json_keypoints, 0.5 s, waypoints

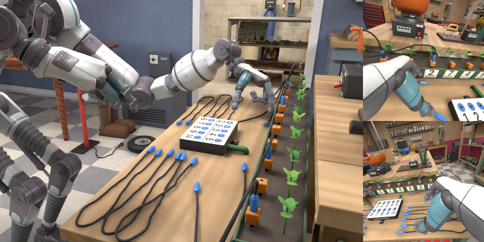R 704 -293 194, 17 62 -77, 97 -25 1, 50, tips 22 10 154, 21 106 154, 9 55 93. L 932 187 57, 7 -64 -77, -99 -16 4, 68, tips 22 2 154, 21 -117 155, 9 -54 93. Base. Camera 1084 -857 409, -35 86 -37, 93 37 0
{"right": {"points": [682.9, -367.3, 286.3, 669.7, -284.1, 193.9, 737.4, -301.8, 194.9], "thumb": [21.6, 10.0, 153.6], "index": [21.0, 106.1, 154.3], "middle": [8.7, 54.7, 92.8]}, "left": {"points": [923.1, 263.8, 148.8, 888.3, 180.0, 58.8, 974.8, 194.1, 55.0], "thumb": [21.6, 2.3, 153.5], "index": [21.2, -117.4, 154.7], "middle": [8.8, -54.4, 92.5]}, "base": [0.0, 0.0, 0.000]}

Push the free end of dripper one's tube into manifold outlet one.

{"right": {"points": [682.8, -367.8, 286.2, 669.4, -284.6, 193.8, 737.5, -302.4, 194.8], "thumb": [21.6, 9.9, 153.5], "middle": [8.8, 54.7, 92.9]}, "left": {"points": [912.4, 233.5, 145.4, 904.7, 146.9, 55.2, 971.2, 174.5, 51.9], "thumb": [21.6, -7.3, 153.5], "index": [21.2, -106.9, 154.7], "middle": [8.8, -54.1, 92.1]}, "base": [0.1, 0.0, 0.000]}
